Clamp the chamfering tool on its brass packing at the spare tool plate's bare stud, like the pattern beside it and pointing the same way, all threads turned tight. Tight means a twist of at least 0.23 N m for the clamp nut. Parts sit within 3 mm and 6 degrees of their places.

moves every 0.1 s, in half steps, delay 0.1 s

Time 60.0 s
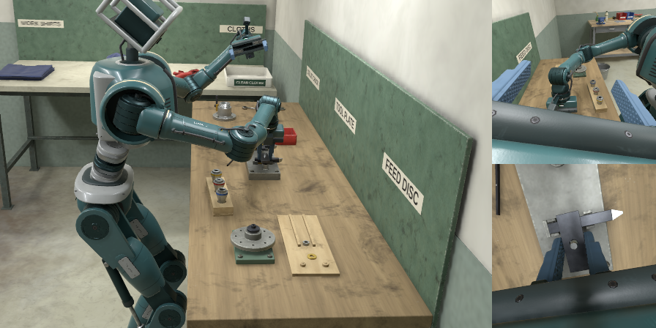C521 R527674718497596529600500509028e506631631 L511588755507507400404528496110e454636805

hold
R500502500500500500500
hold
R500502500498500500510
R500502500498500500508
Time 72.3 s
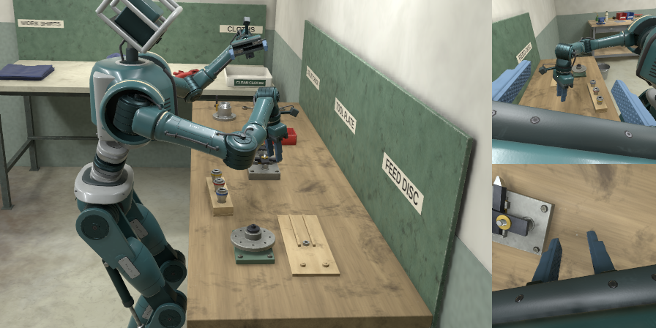C521 R534661685516598515555504416035e505627609 L511588755507507400404528495110e454636805

R519504394497518508500
R519506394497518508500
R519506394497518508500
R519508392497520508500
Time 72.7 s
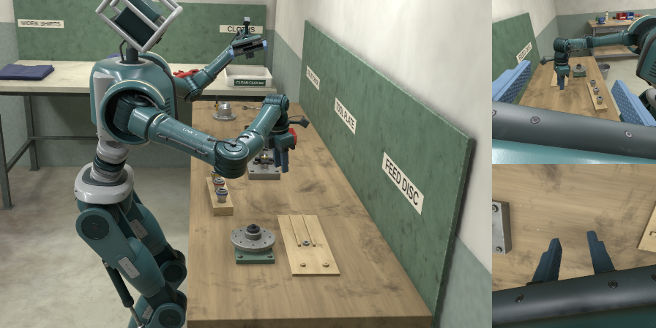C521 R538662663513598511543505410035e500627593 L511588755507507400404528495110e454636805

R517510391497520508500
R519510394497518508500
R519512396497518508500
R519514394495518505500
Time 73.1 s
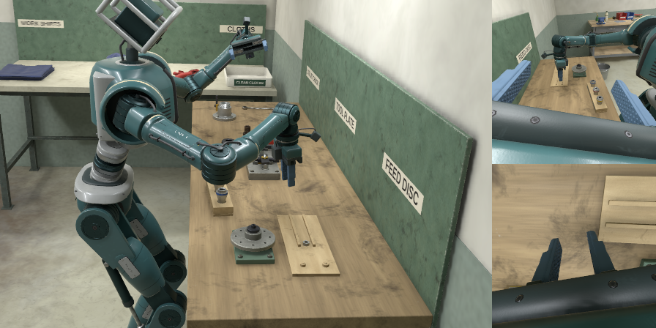C521 R543664640509599508531505405035e492627580 L511588755507507400404528495110e454636805

R517516395495518505500
R517518395495518505500
R519522396495518505500
R519522394495518505500
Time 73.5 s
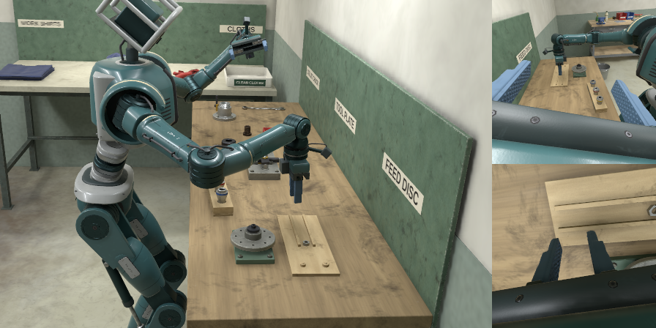C521 R546668619506600504518503402035e485625572 L511588755507507400404528495110e454636805

R519522394497518506500
R517524397497518506500
R516532403495518505500
R513538425495514505500
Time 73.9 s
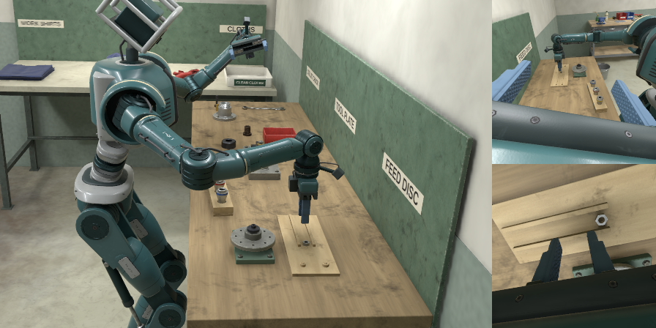C521 R550673597502600502504502400035e481625567 L511588755507507400404528495110e454636805

R508542455
R503532480498502500500
R501516494
hold
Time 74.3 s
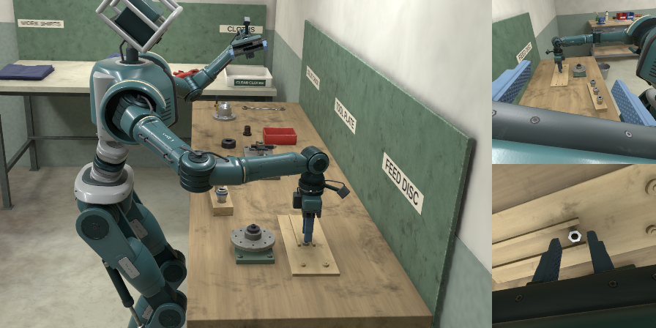C521 R552680589500600500500500400035e480626567 L511588755507507400404528495110e454636805

hold
hold
R500512502
R500524502
R498526500
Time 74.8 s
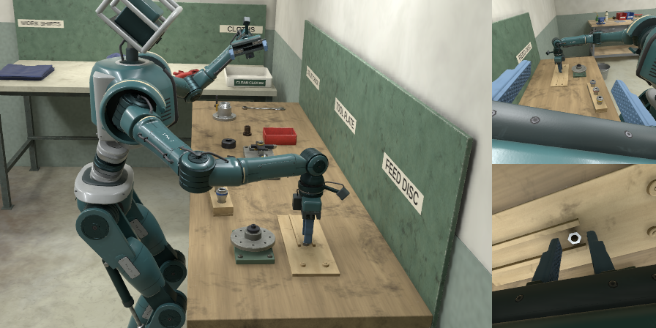C521 R552682589500600500500500400035e480627567 L511588755507507400404528496110e454636805

R500518500
R500510500
R500504500
hold
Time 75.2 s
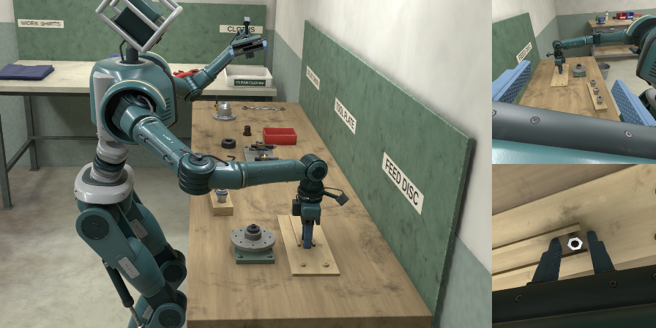C521 R552685589500600500500500400035e480628567 L511588755507507400404528496110e454636805

R500500500500500500474
hold
R500500500
hold
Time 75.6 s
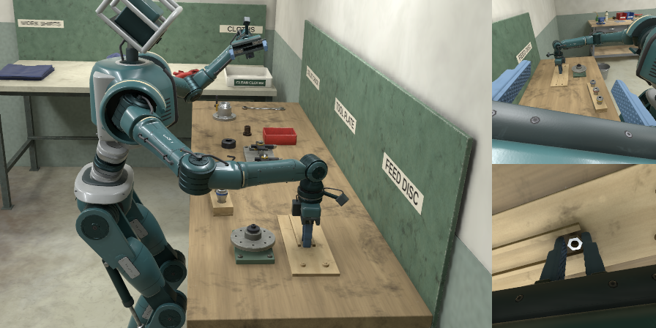C521 R552685589500600500500500400019e480628567 L511588755507507400404528496110e454636805

hold
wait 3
R500474500
R499450504500498500500
R497434520500488500500
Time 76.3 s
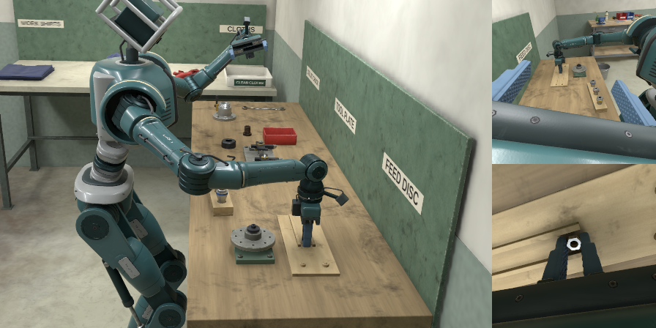C521 R552683589500600500500500400018e480628567 L511588755507507400404528496110e454636805

R493436535500476500500
R491450547502466502500
R491472551502462502500
R492486553500460500500
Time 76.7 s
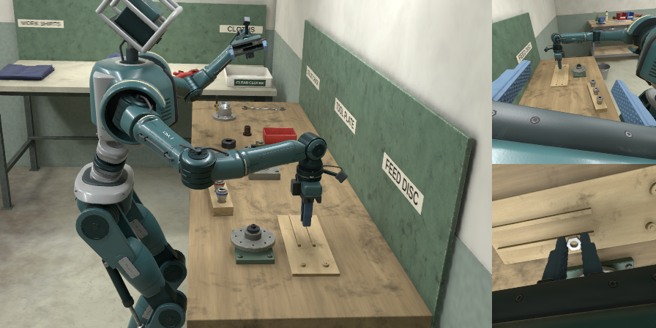C521 R551671595500600500514500401018e481624567 L511588755507507400404528496110e454636805

R490490553500460500500
R490490553500462500500
R490490553500462500500
R490490553500462500500
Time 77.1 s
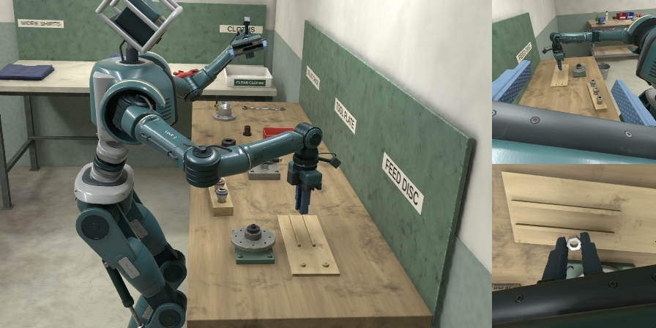C521 R549668606500600500542500409018e483624570 L511588755507507400404528496110e454636805

R490490553502462502500
R490492553502462502500
R490492553500462500500
R490492553500460500500
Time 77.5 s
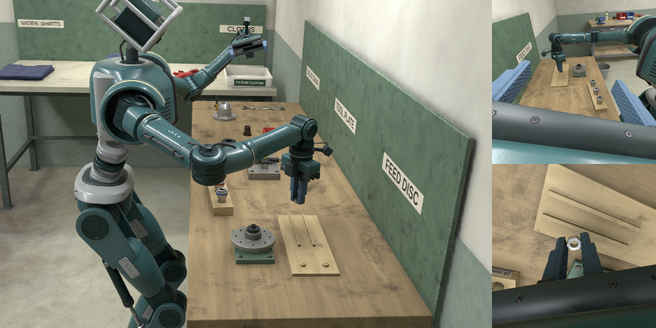C521 R546666617500600500565500424018e487624573 L511588755507507400404528496110e454636805

R490492553500460500500
R490492553500462500500
R490492553500462500500
R490494553500462500500
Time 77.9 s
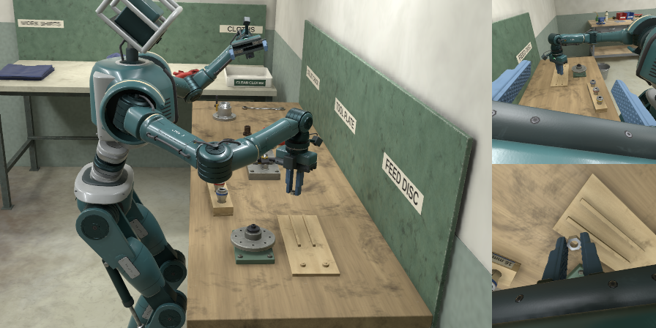C521 R544665628500600500584500446018e490624577 L511588755507507400404528496110e454636805

R490494553500462500500
R490494553500462500500
R490494553502460500500
R490494553502462500500
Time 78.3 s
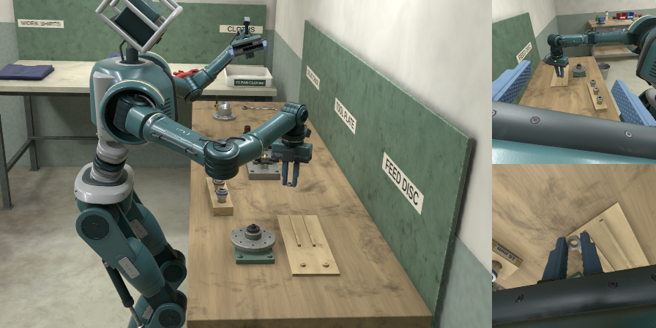C521 R542663639500600500596500471018e495624583 L511588755507507400404528496110e454636805

R490494553500462500500
R490496553500462500500
R490498555500460500500e520482531
R490496555500460500500e520474531
